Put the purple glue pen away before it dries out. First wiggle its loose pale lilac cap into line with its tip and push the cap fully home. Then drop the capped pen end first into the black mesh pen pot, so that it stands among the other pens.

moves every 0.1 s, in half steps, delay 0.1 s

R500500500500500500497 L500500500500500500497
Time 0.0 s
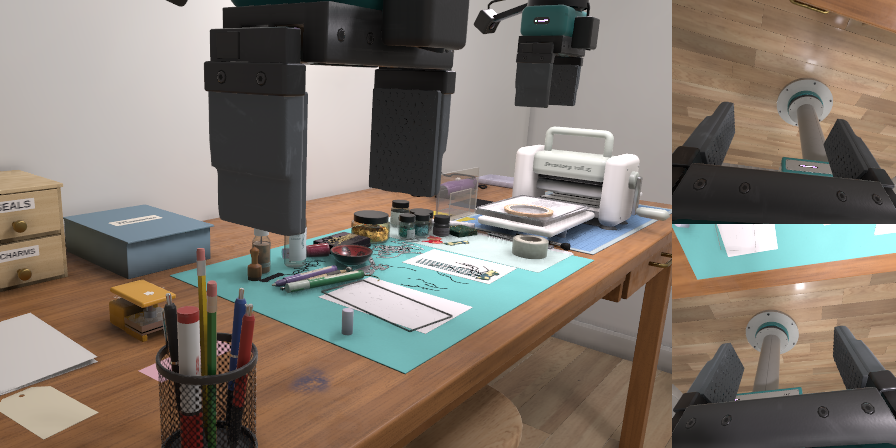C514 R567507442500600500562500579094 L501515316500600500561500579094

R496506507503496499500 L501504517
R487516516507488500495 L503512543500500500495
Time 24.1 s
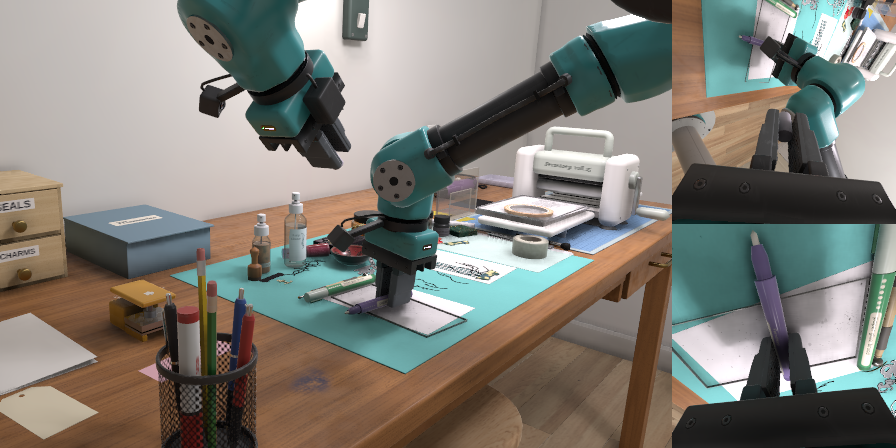C514 R523577452494600506434491575013 L499523417544572554540430560014

R507456493490500512500
R510462492485500516500 L502502501
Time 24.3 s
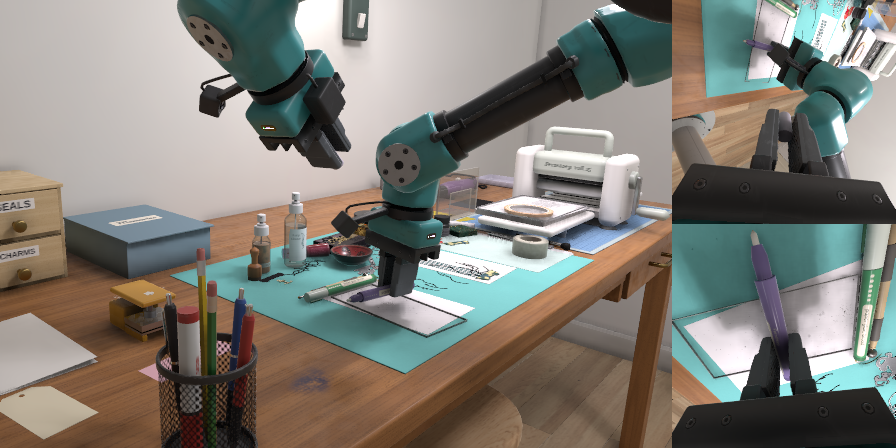C514 R523572451490599503435491575013 L499523418545572554540430560014

R513472494479500522500 L507506507
R515484495476500525500 L513514513
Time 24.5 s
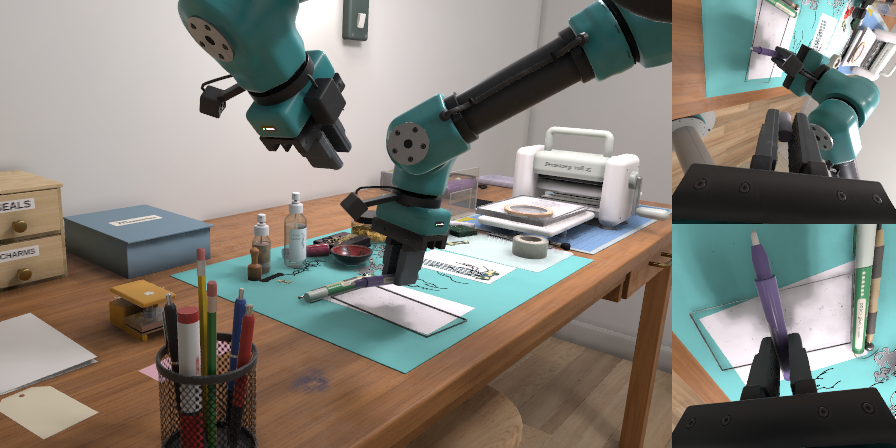C514 R524568451483599497435491576013 L499523418544572554540430560014

R517488496478500526500 L521520519
R516488498476500525500 L525524521
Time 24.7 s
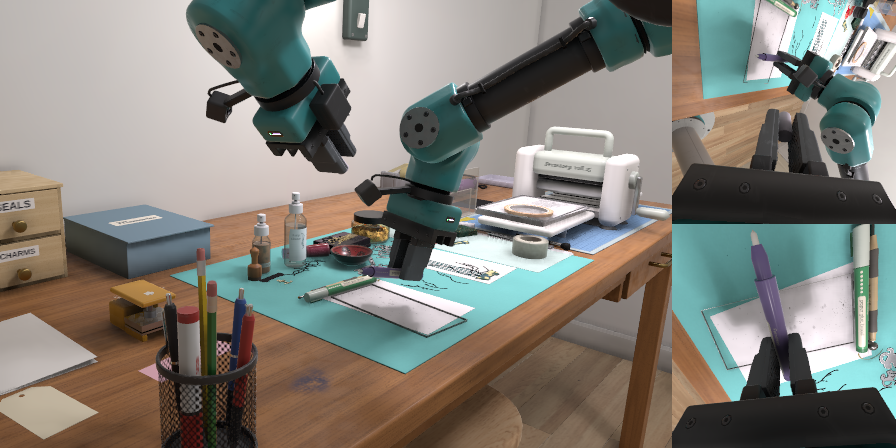C514 R526567450474596489436491576013 L501525419545572554540430560014

R517488499476500525500 L526524522
R517490499476500525500 L525526524
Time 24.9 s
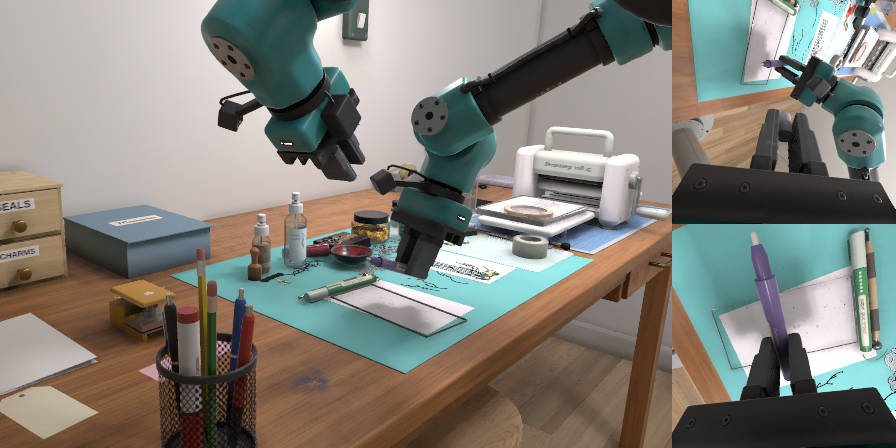C514 R528566450465592481437492577013 L504528422545572554540430560014

R517488499476500525500 L527524525
R516488498476500525500 L527526525
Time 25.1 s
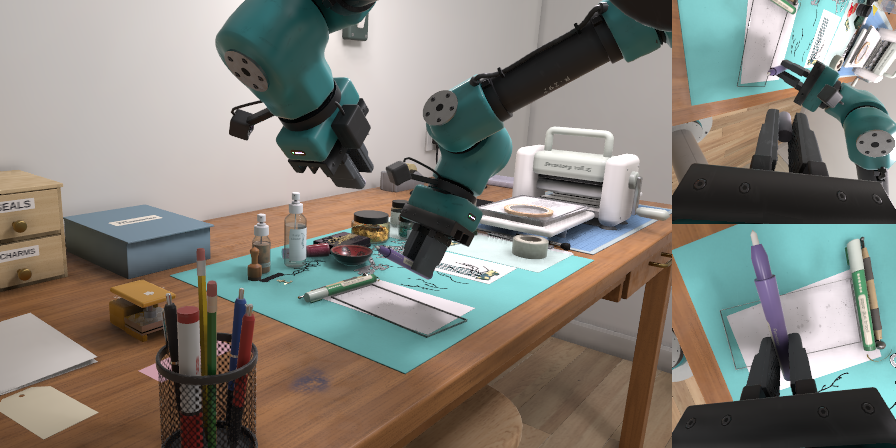C514 R530565450456586473438493578013 L506531425544572554540430560014

R514484497478498526500 L528524523
R512484496480498523500 L526524522
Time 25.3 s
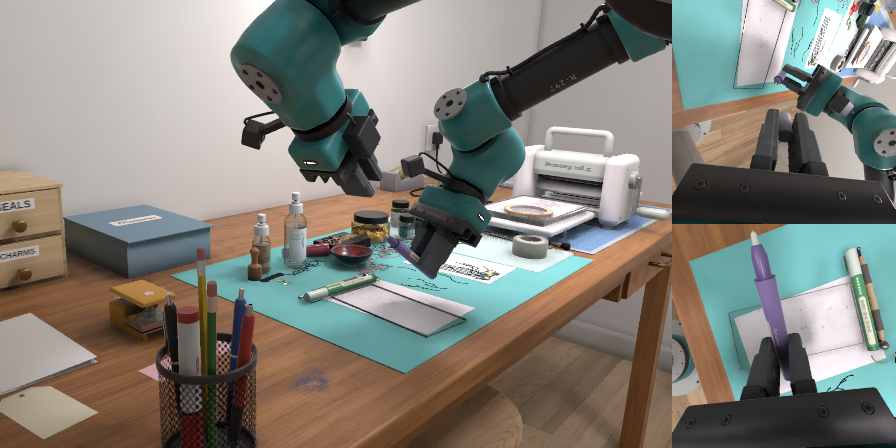C514 R531563449448579466438493579013 L509533427545572554540431560014

R501482491486500515500 L523520520
R490482489 L518516516
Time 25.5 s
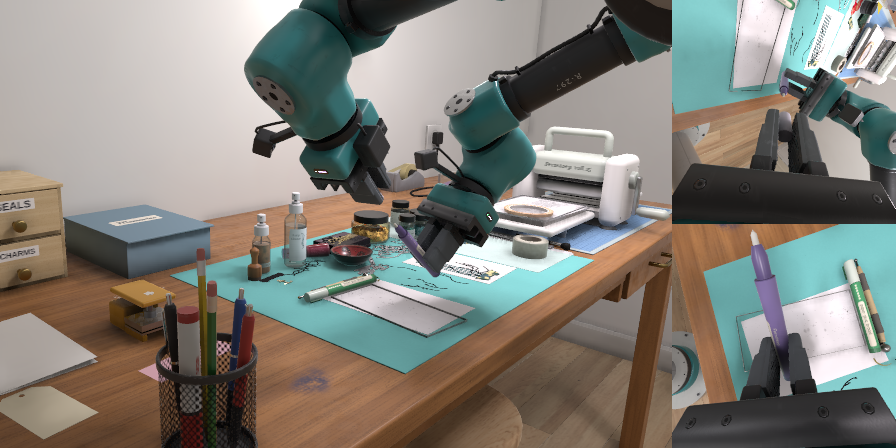C514 R532561449443572461439494579013 L512536429544572554540431560014

R491488492 L509510508
hold
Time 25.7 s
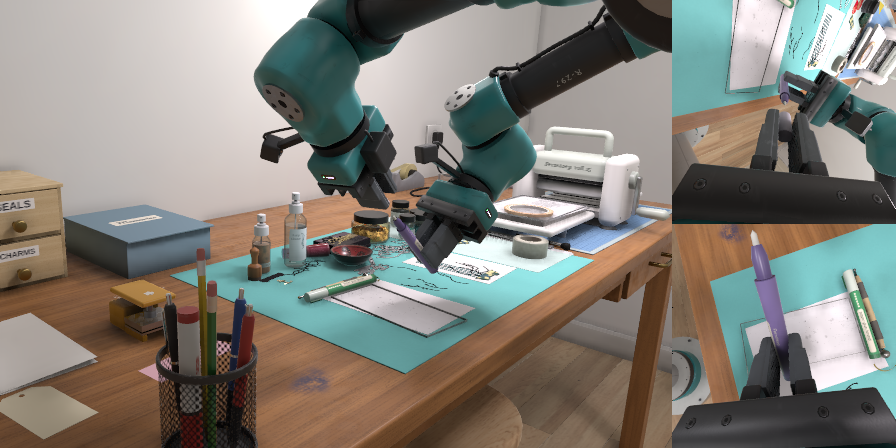C514 R531559448442571460439494579013 L514537431544572554540430560014

hold
hold
L506508509499502497500
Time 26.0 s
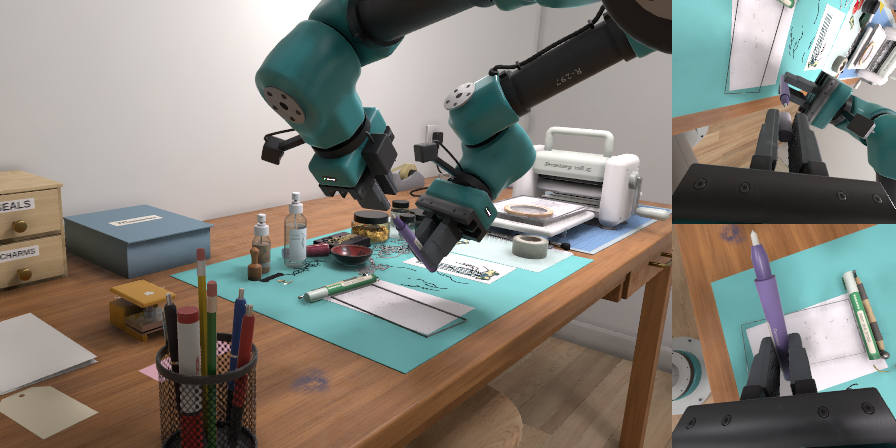C514 R531559447442571460439494579013 L514538431544572554540430560014

L511514517
L514518516498496496500
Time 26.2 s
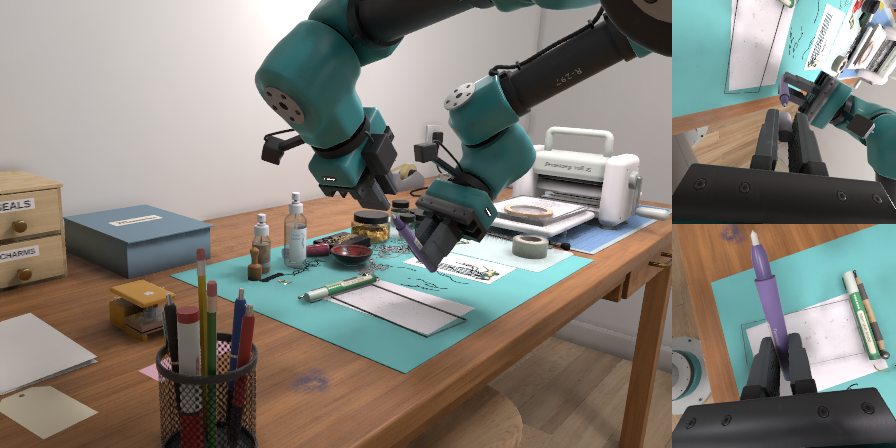C514 R531559447442571460439494579013 L514538432545571553539430560014

L511514512496494495500
L511514509502504501500
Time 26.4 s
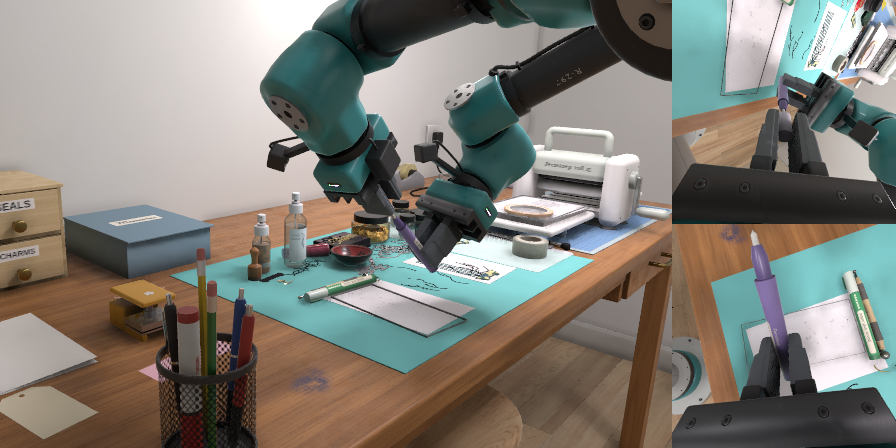C514 R531559447442571460439494579013 L516540434546571553538430561014

L511516509509510508500
L512516510502502501500
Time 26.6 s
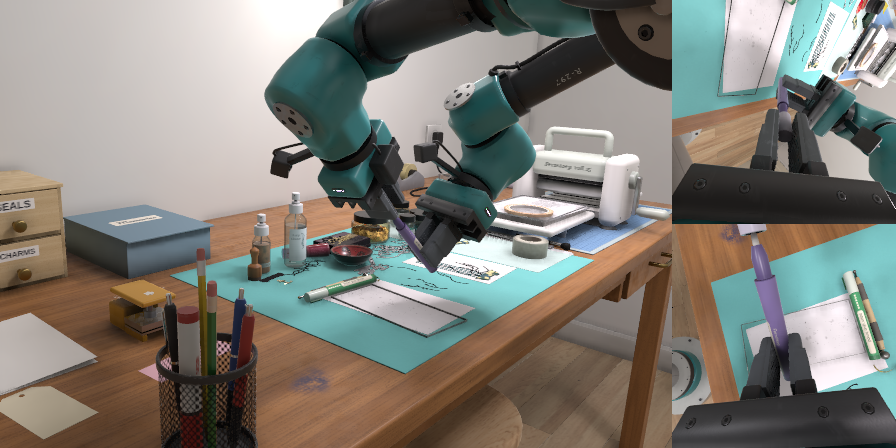C514 R531559447442571460439494579013 L517542435546571553538430561014

L512514510493490493500
L511514509495494497500
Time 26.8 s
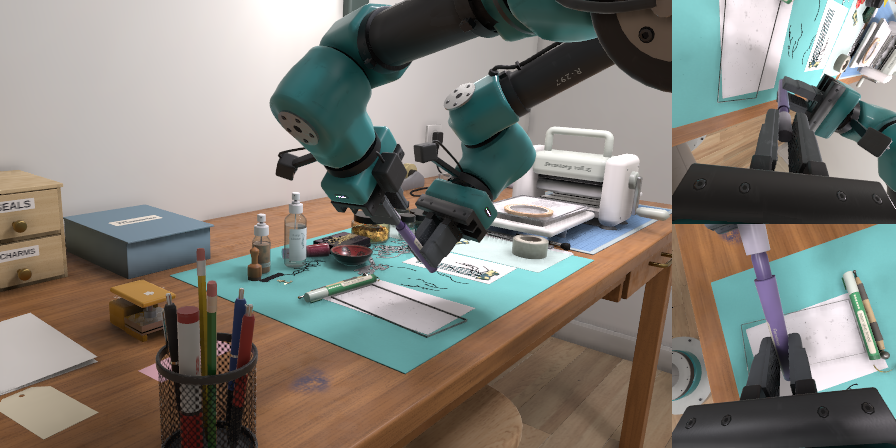C514 R531559447442571460439494579013 L518543436546571553540430559014

L509510508502504504500
L509510508
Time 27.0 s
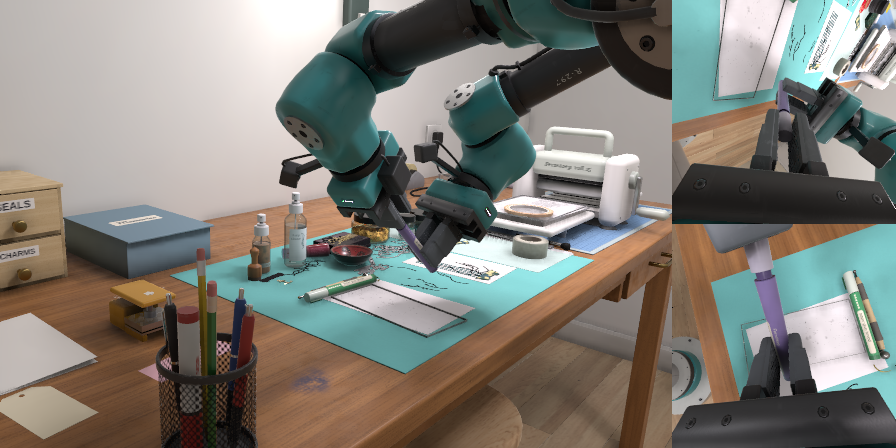C514 R531559447442571460439494579013 L520545437546571553537430562014

L509512508
L511514509
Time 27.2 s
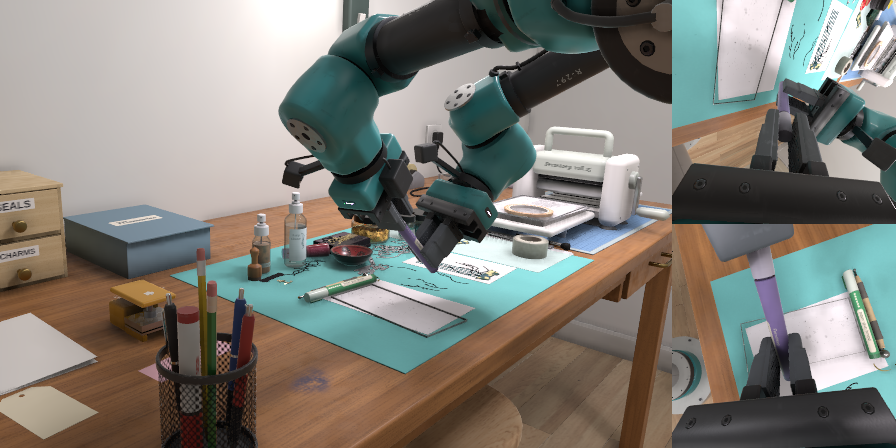C514 R531560448442571460439494579013 L520546437546571553539430560014

L513514509
L512514508
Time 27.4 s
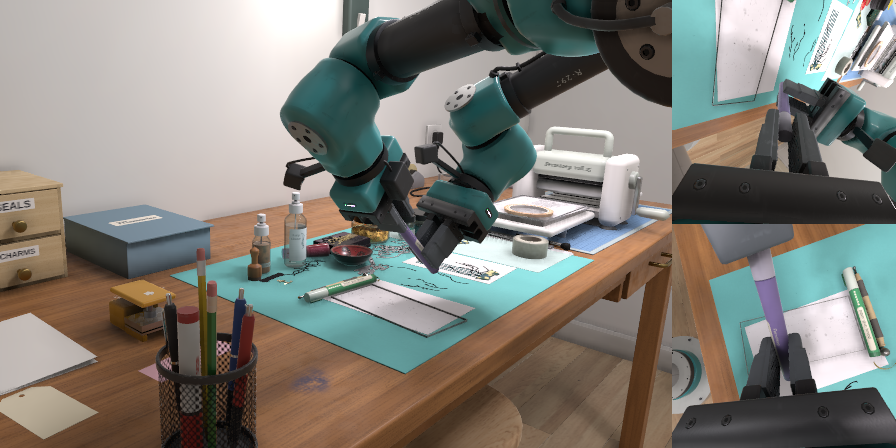C514 R532560448442571460439494579013 L520546438546571553539430560014

L510512507
L505506503
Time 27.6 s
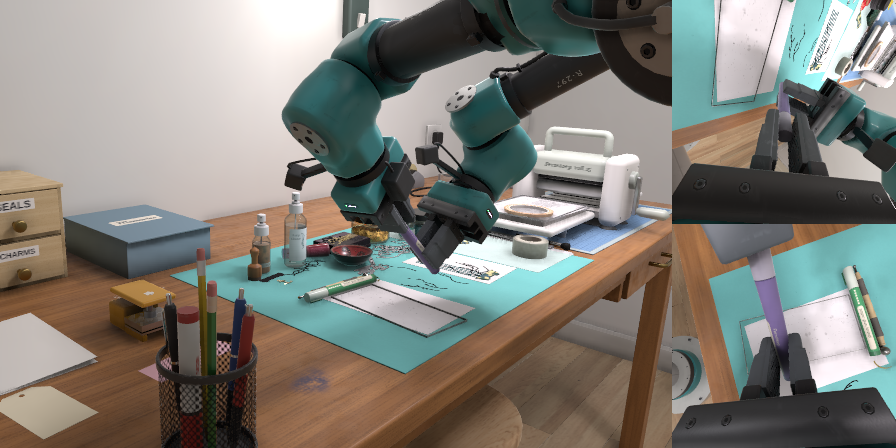C514 R532560448442571460439494579013 L521546438546571553539430560014

L501500498
L498496496
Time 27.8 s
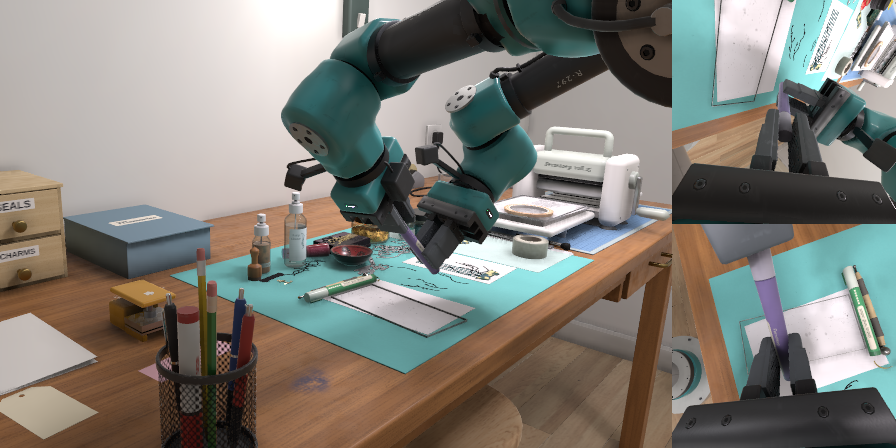C514 R532560448442571460439494579013 L520546438546571553539430560014

L496492495
hold
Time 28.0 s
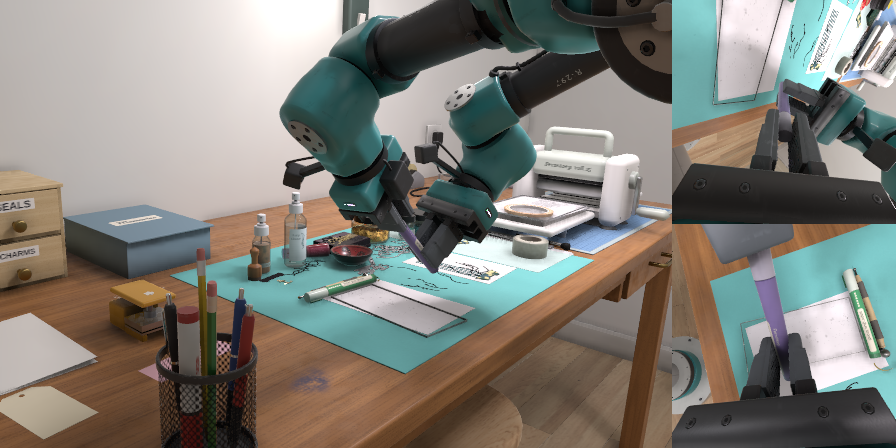C514 R531560448442571460439494579013 L520546437546571553539430560014

L497496498
hold
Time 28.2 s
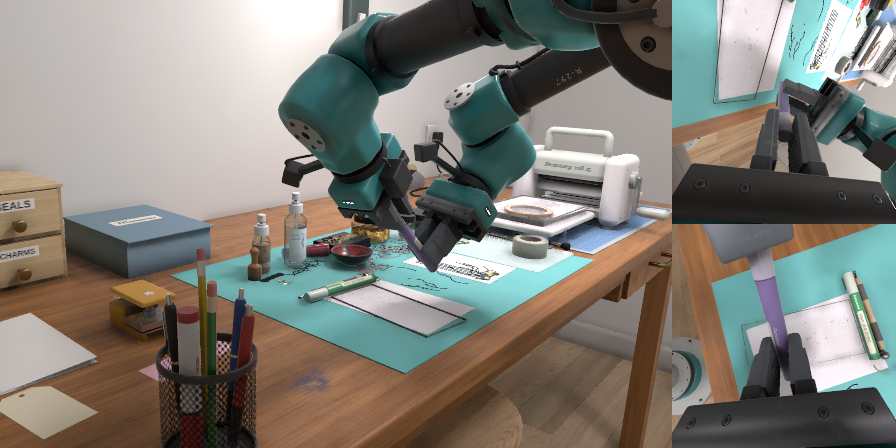C514 R531559447442571460439494579013 L520545437546571553539430560014

hold
R502502501500500500515
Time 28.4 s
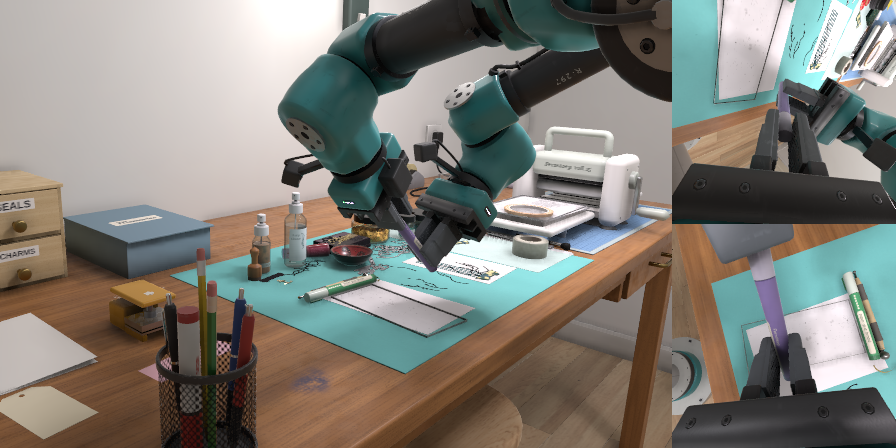C514 R531559447442571460439494579013 L520545437546571553539430560014

hold
hold
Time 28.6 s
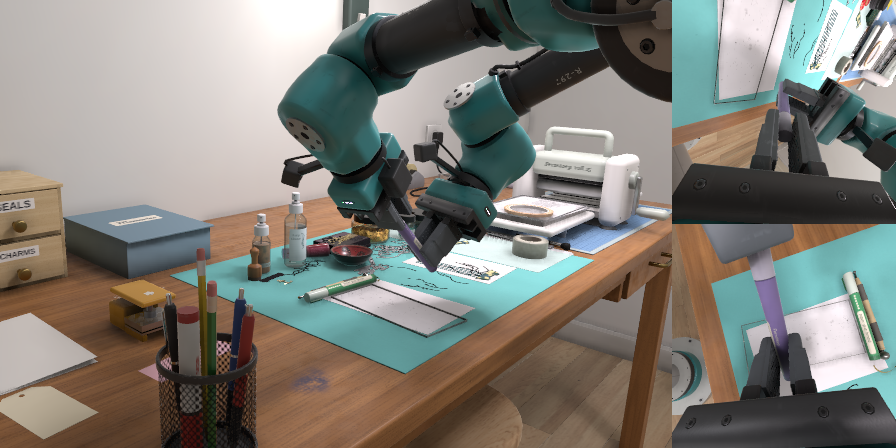C514 R531559447442571460439494579017 L520545437546571553539430560014

hold
R507492504
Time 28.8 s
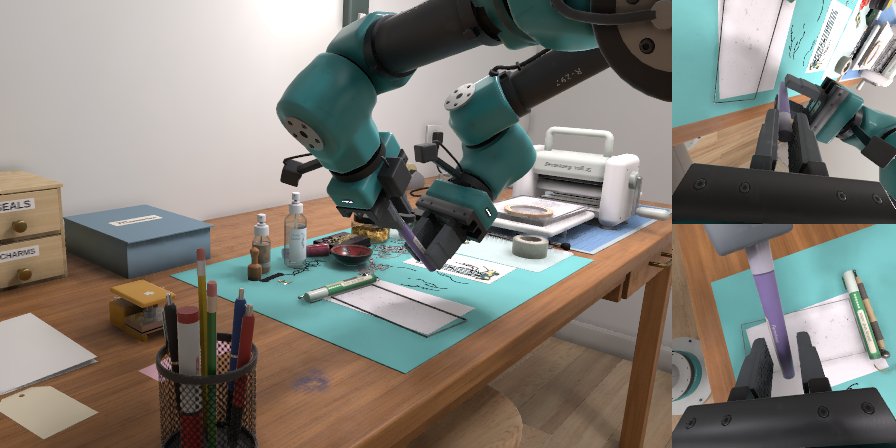C514 R531559447442571460439494579028 L519545437546571553539430560014

R521480516
R520476525506500499500 L495492490499500502500
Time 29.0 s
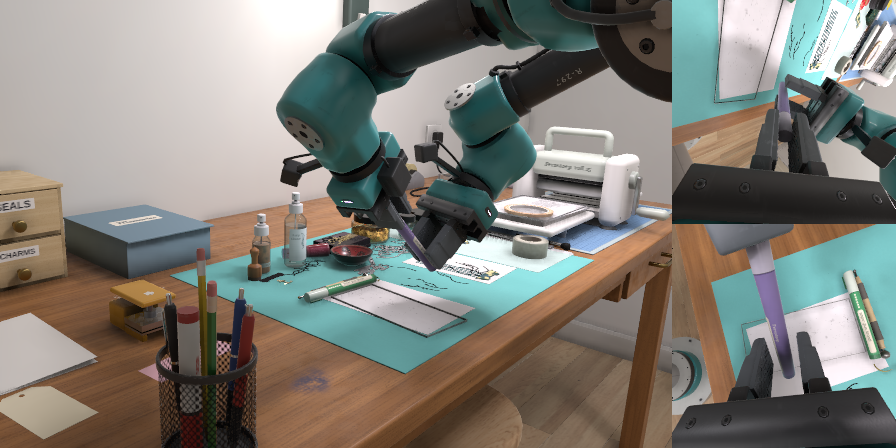C514 R532559448442571460439494579028 L519545437546571553539430560014

R506482528512502496500 L483480467495500508500
R484496525520504491500 L467464445490500512500
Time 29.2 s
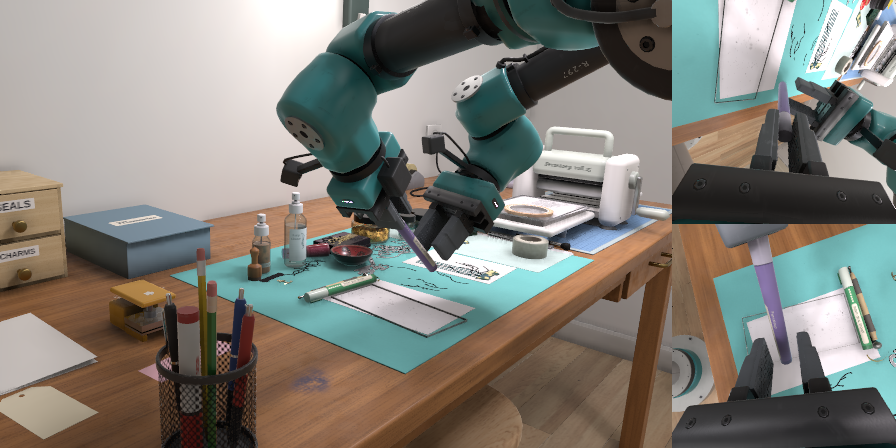C514 R534556451442571461439493579028 L519544436546572553540431560014

R465508525526504489500 L460454429485500516500
R451512521532504487500 L454450420482500520500
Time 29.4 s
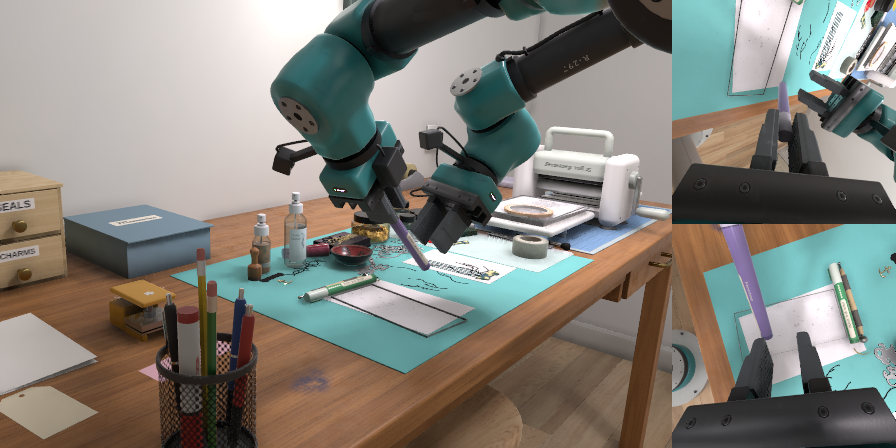C514 R533555453443576467440489579028 L516541430542575550543435563014

R450514522532506487500 L452446419482500520500
R448512521532506487500 L452448419482500520500
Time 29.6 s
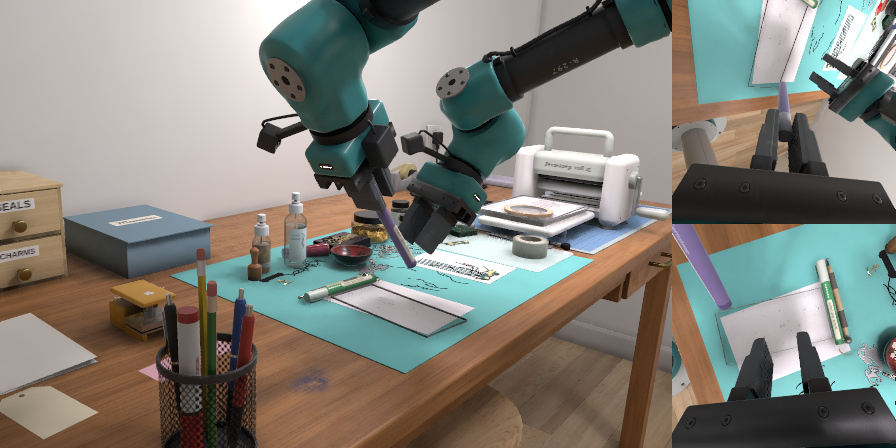C514 R528557456447582477440483578028 L511535422536581546547442566014

R448514521534506489500 L452446419482500520500
R447512523534506489500 L451446418482500520500
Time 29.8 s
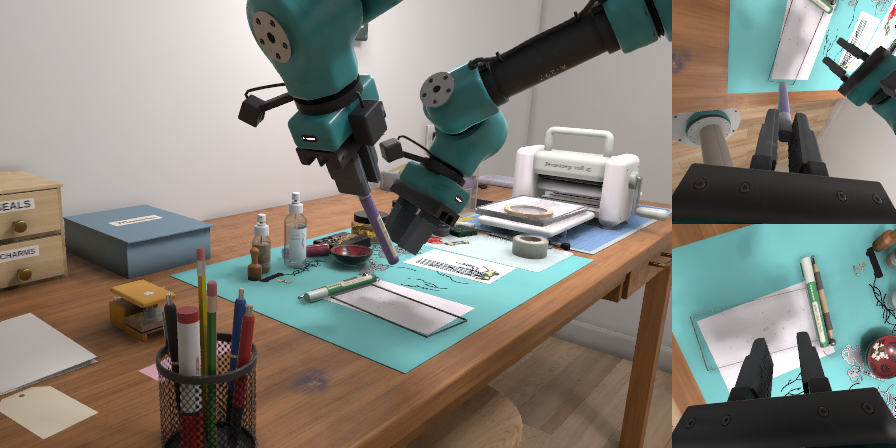C514 R523558458451586488441477577028 L506529413530586540551450570014

R447514523532506487500 L452446416482500520500
R448514521534506489500 L452446416482500520500
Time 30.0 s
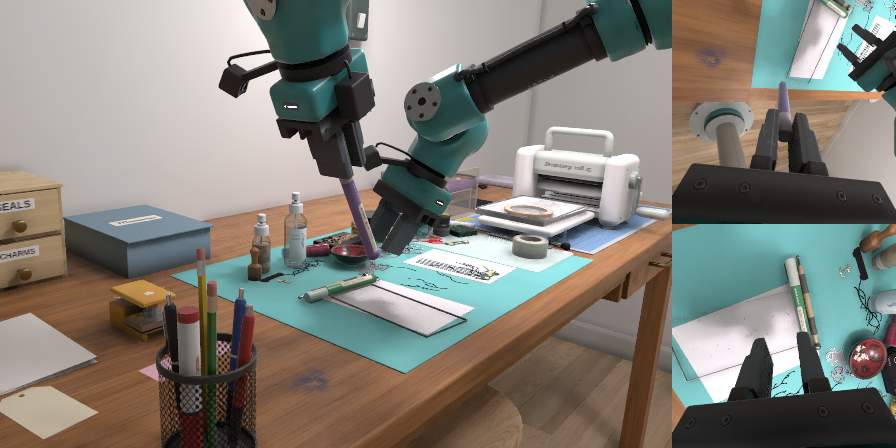C514 R517559461454589499441471575028 L501523404524591535554458573014

R448512521534506489500 L452446419482500520500
R453518524531506489500 L451446418481500519500
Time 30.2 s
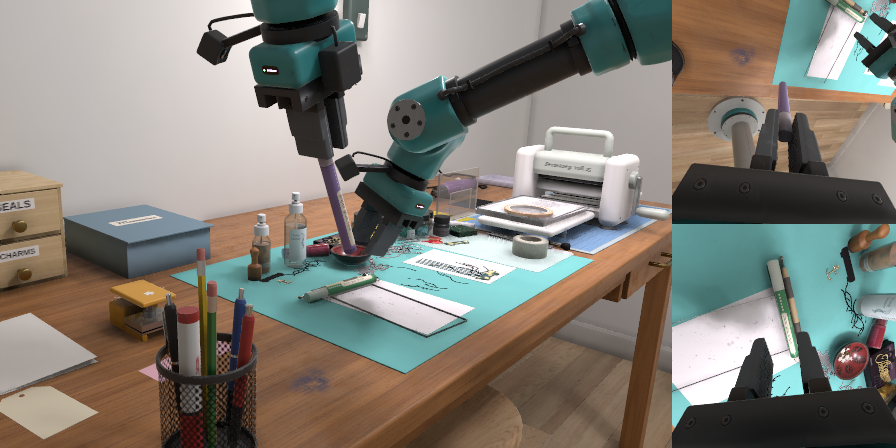C514 R511561463459590511441464572028 L495517395517594529557467575014

R458528525528504490500 L452444416482500520500
R466536526522504493500 L452454419482500520500
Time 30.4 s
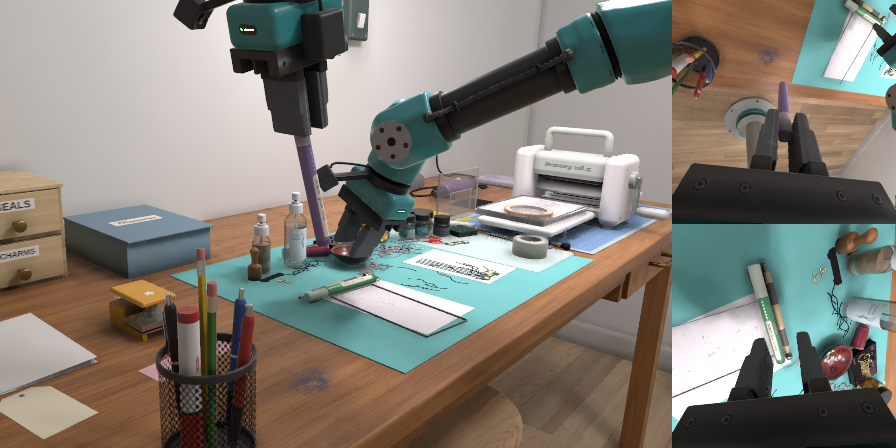C514 R506562466463590522441459569028 L490511386510597523559476577014

R478538524516504494500 L452466419482500520500
R489530517511502498500 L455482426484500518500
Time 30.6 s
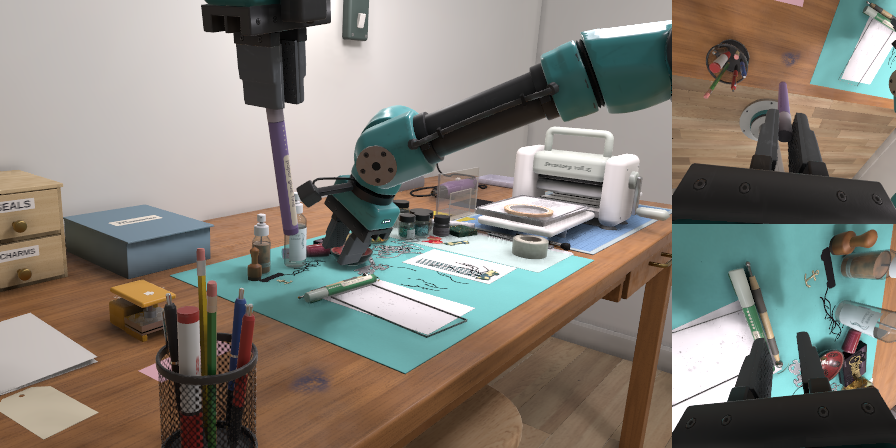C514 R503566468466589530440455567028 L485506377503599517560485578014

R494512506 L464494438486500515500
R498502503 L478502460491500511500
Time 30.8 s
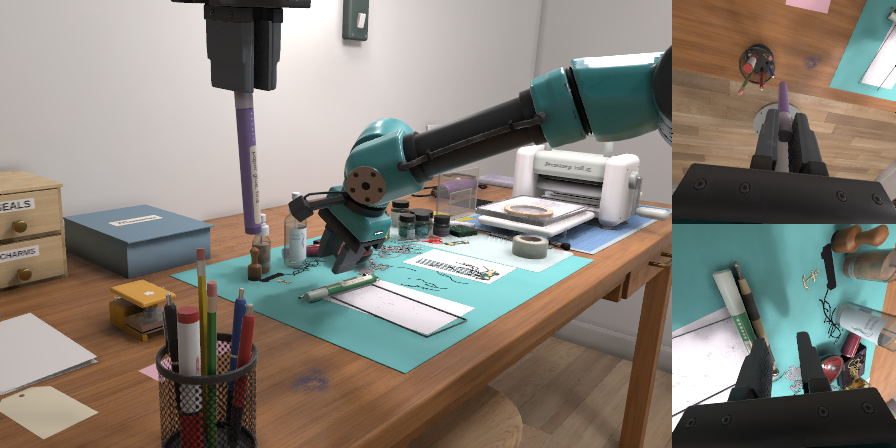C514 R501569470468589534440454565028 L480504368496599511561494579014

R500502500501500498500 L490502482
hold
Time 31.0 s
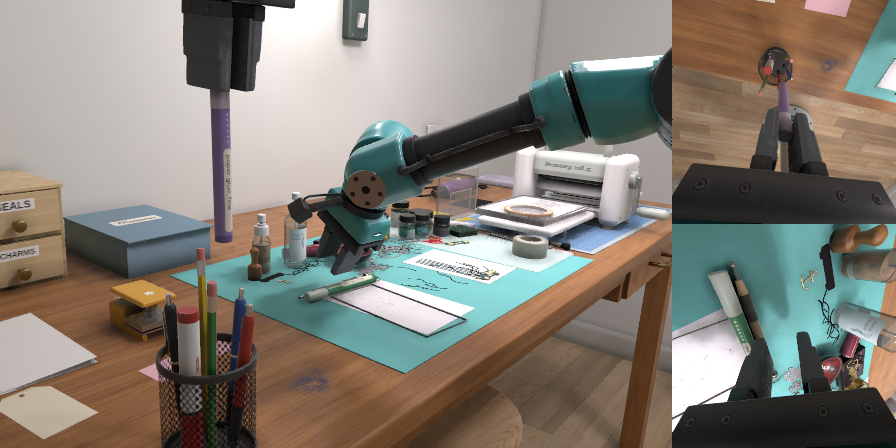C514 R501569471468588534440453565028 L477504363492599507561499579014

hold
hold
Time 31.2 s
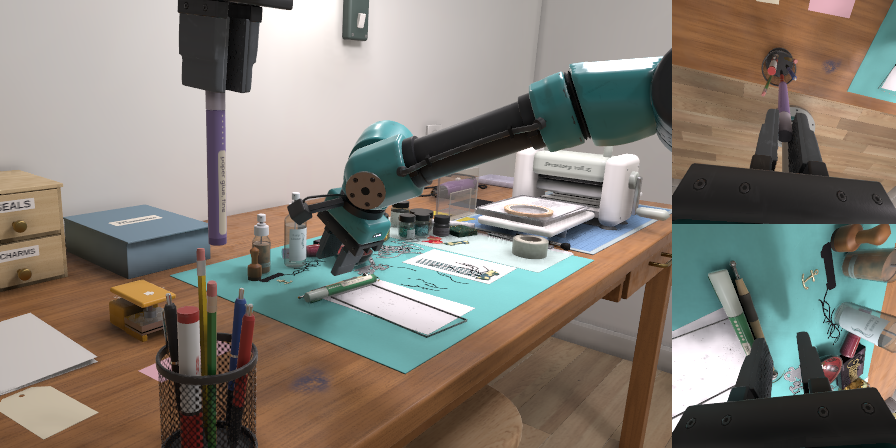C514 R501570471468588535440453565028 L477504363492599506561500579014

L498518499
L495538497
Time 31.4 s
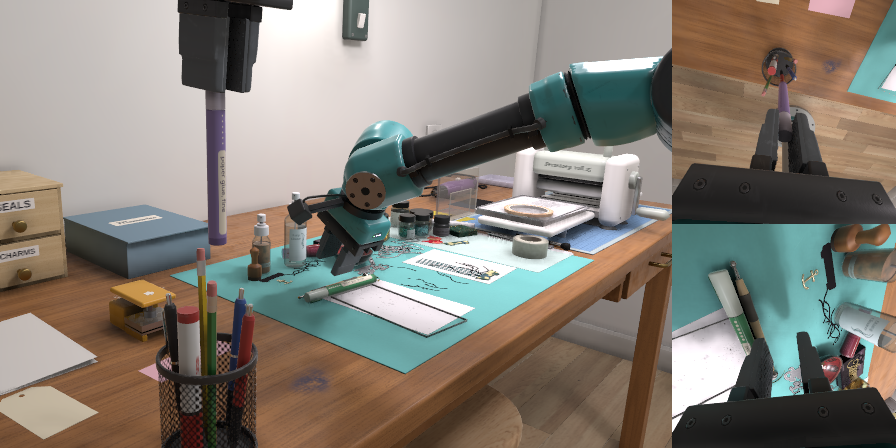C514 R501570471468588535440453565028 L477504363492599506561500579014

L494558498
L497570498
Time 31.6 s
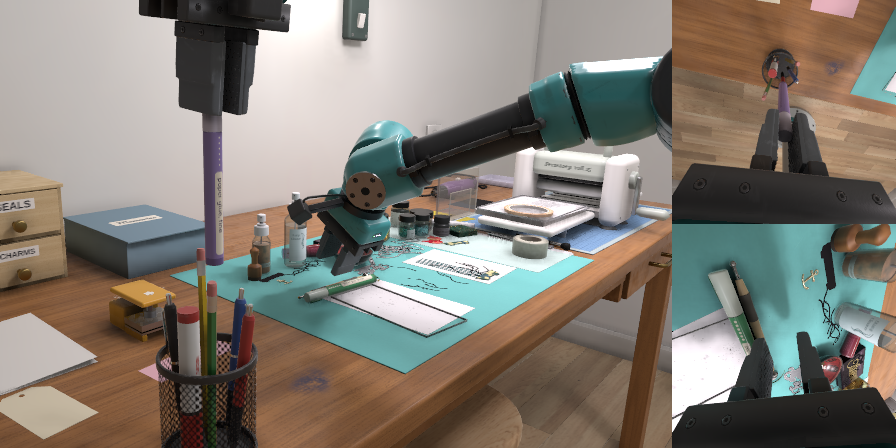C514 R501570471468588535440453565028 L476509362492599506561500579014

L498580499
L498582499
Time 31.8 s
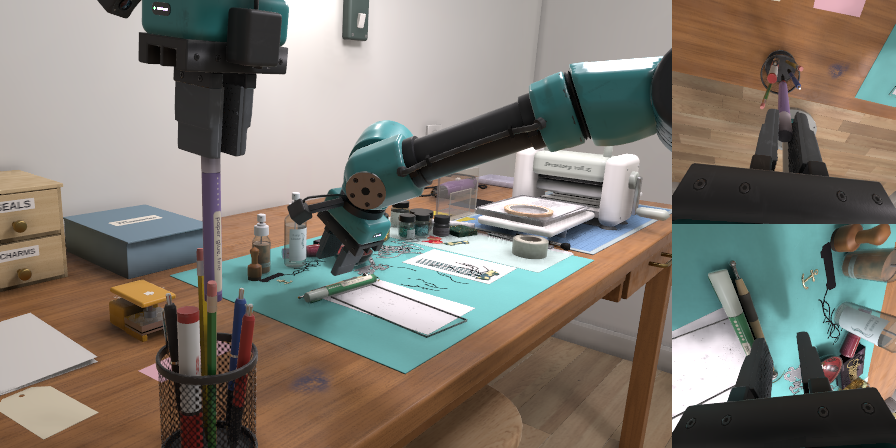C514 R501570471468588535440453565028 L476518362492599506561500579014

L500584500
L500582500
